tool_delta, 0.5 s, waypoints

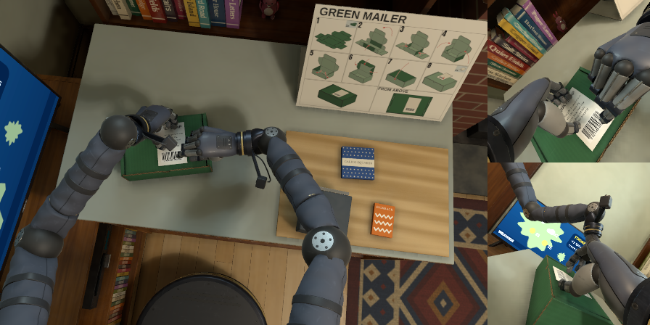R -147 952 249, -77 64 -4, -64 -77 -3, 17, tips 15 23 125, 15 67 125, 7 44 75, -10 40 66, -21 39 59. L -202 960 308, 5 98 -17, -32 -15 -94, 49, tips 15 -15 124, 21 -79 125, 4 -78 125, -12 -80 122, -27 -82 109. Base. Camera 1214, 0 97 24, 100 0 0

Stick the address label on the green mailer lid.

R499486486500500500499t499502499i500500500m500500500r500500499l500500500 L499500505499500500505t500500500i500500500m500491502r500499500l499500500 B500500500
